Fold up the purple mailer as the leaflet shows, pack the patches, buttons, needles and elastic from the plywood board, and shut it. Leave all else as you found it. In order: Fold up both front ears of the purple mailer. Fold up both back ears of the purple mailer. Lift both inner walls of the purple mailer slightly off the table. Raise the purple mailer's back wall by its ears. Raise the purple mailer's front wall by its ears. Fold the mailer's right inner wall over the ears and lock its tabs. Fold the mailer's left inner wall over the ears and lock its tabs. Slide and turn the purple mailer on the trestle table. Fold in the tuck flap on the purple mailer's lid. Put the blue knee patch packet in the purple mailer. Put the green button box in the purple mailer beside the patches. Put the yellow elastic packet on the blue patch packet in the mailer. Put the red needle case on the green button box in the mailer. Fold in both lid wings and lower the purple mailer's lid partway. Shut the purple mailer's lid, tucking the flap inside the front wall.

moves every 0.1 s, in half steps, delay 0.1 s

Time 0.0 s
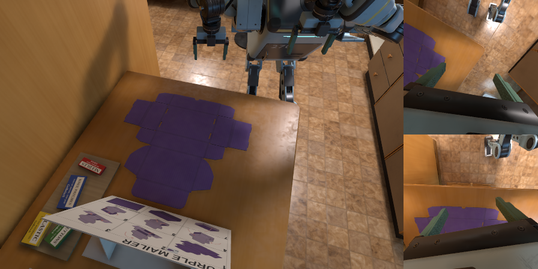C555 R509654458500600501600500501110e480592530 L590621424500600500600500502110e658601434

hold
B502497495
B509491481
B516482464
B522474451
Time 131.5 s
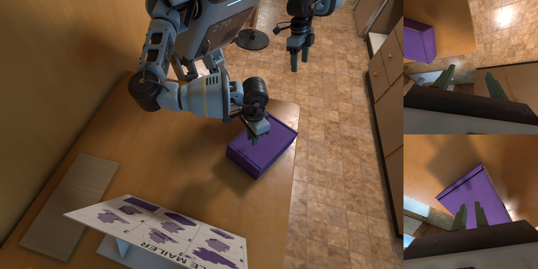C555 R545668361517598490466516593012e460620374 L596645435525594476567501574070e643590494

R499490434486556471500
R499492434486558471500
R498492435489558472500
R498490435489558472500
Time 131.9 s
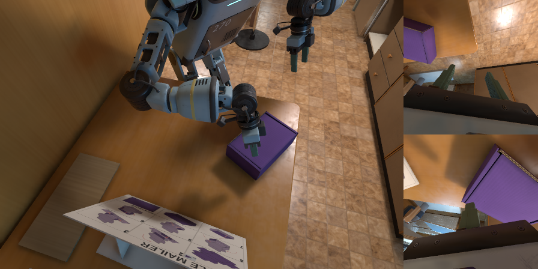C555 R545666347530591471513527595000e454622376 L596645435525594476567501574070e643590494

R495488434488558470500
R495490434488556470500e497508504
R492490433486558471500e505508502
R493490435487558473500
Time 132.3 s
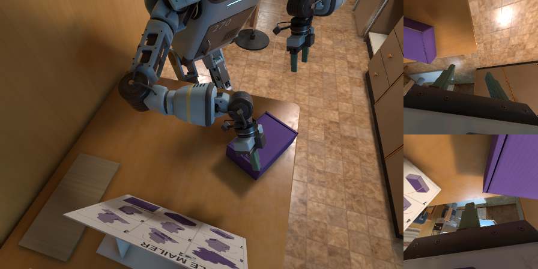C555 R545664332531581450557526578000e452624377 L596645435525594476567501574070e643590494

R494490436489556472500
R491490435489556472500
R489492434488558470500
R487498431489556472500
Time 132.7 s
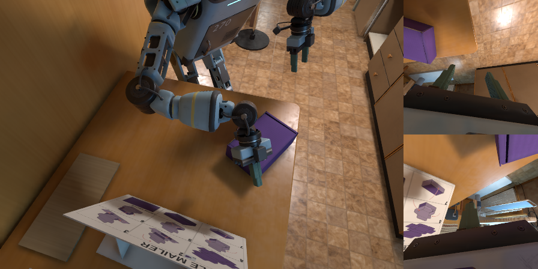C555 R543661318522570432589515544000e457628378 L596645435525594476567501574070e643590494

R487514422490546478500
R487532413492534484500
R487550413496520491500
R489556417
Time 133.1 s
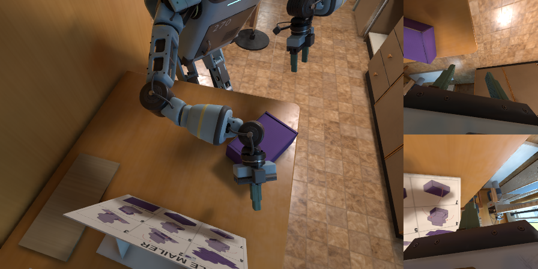C555 R541666300509563423599502513000e466633378 L596645435525594476567501574070e643590494

R491552429e539500499
R493542444e535496499
R496524469
R500508491
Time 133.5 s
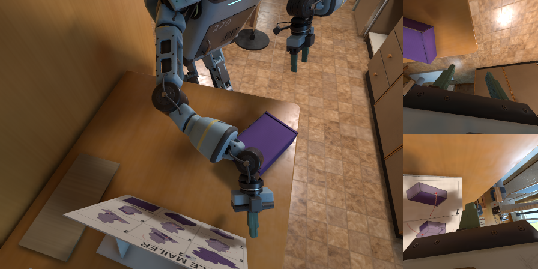C555 R539677286508563423599502512000e475633378 L596645435525594477567501574070e643590494

R500500500
hold
R501504497
R500512487
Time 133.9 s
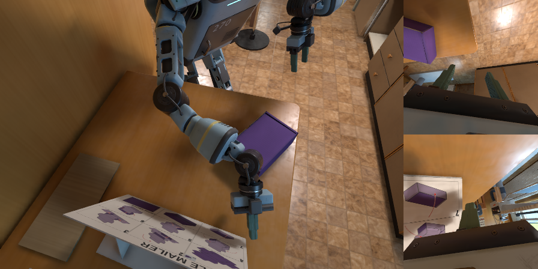C555 R539677285508563423599502512000e476633378 L596645435525594476567501574070e643590494

R500522476499500498500
R502532468
R501534464
R502530466
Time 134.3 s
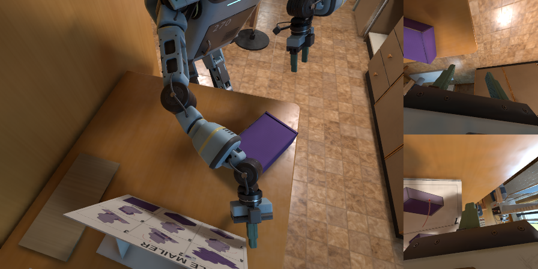C555 R539682280509563423599501512000e482634379 L596645435525594477567501574070e643590494

R498526472
R489516487
R479504501
R469500508
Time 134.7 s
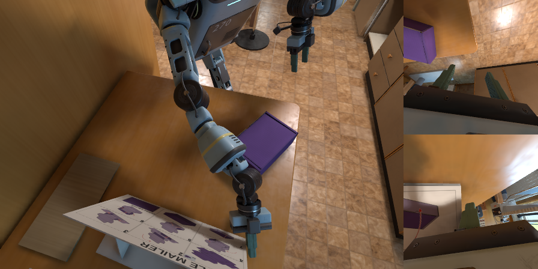C555 R538687275509563422599501512000e492632380 L596645435525594476567501574070e643590494

R469500510
R472500511
R472500511
R471500509
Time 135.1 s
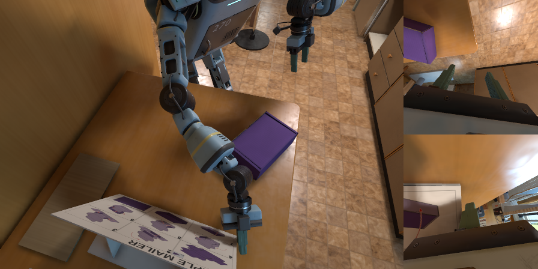C555 R531687278509562422599501512000e481635379 L596645435525594476567501574070e643590494

R471500509
R473500508
R476500509
R485500505
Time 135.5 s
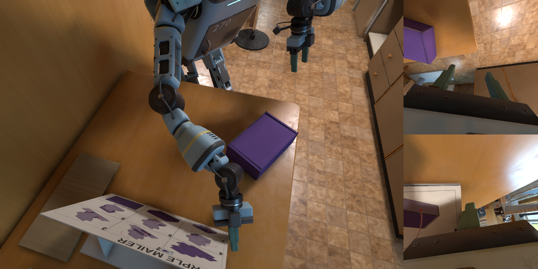C555 R525687280509562422599501512000e472636379 L596645435525594476567501574070e643590494

hold
hold
R507488514
R512474530e472490498
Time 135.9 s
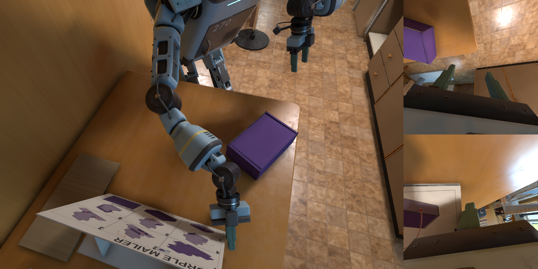C555 R524686280509563422599501512000e470636380 L596645435525594477567501574070e643590494

R514464540
R515460541
R514464540
R512468534
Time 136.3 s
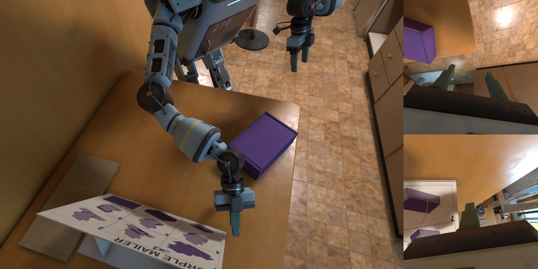C555 R527678289509562422599501512000e463635379 L596645435525594476567501574070e643590494

R508482521
hold
hold
hold
hold
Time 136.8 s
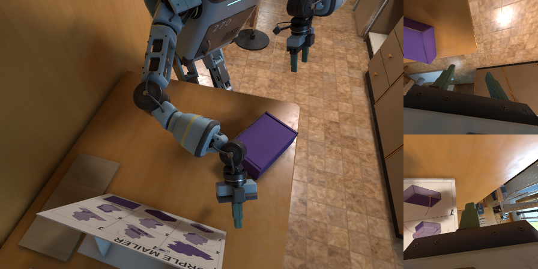C555 R528675293509562422599501512000e461634379 L596645435525594477567501574070e643590494

hold
R489484523507500501540
R475466550514502502540
R463450571519504502540
R458444584521504503540
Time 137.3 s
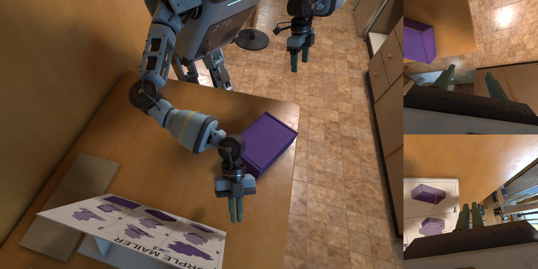C555 R526671298508566425599501511015e456632380 L596645435525594477567501574070e643590494

R456440590523502502540e437456503
R457440591525502501526e443452505
R455438592525504501500
R456440590526504503500
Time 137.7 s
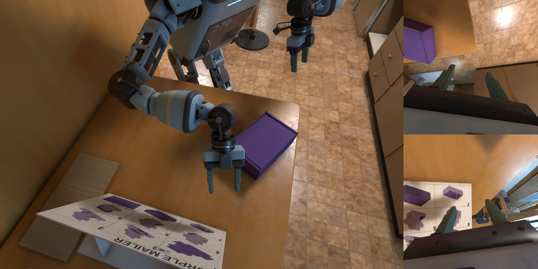C555 R516659316505577437600501510069e442623381 L596645435525594477567501574070e643590494

R460450579523504502500
R469458561519502502500
R481476535
hold
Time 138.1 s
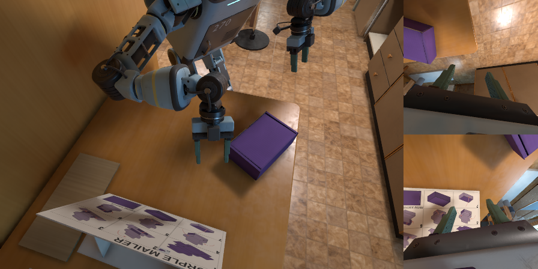C555 R508647333503586450600501507069e434616383 L596645435525594476567501574070e643590494

hold
hold
hold
hold
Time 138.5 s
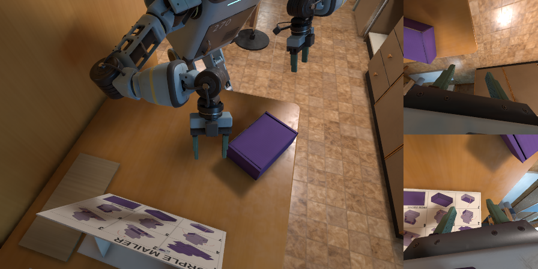C555 R507647334502587451600501507069e433615383 L596645435525594477567501574070e643590494

hold
hold
hold
hold
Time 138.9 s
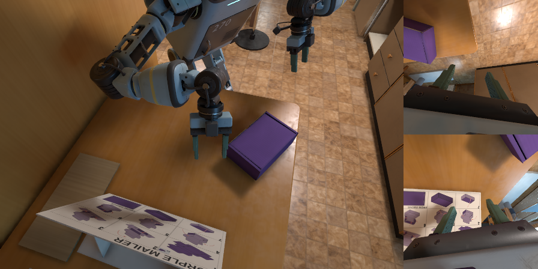C555 R507646334502587451600501507069e434615383 L596645435525594476567501574070e643590494

hold
hold
hold
hold
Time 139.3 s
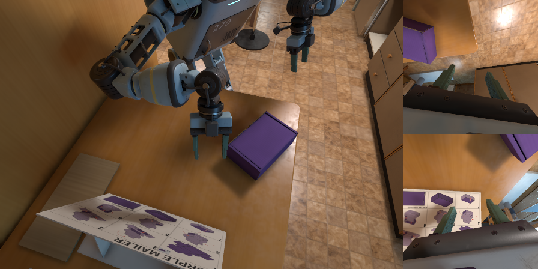C555 R507646334502587451600501507069e434615383 L596645435525594476567501574070e643590494

done
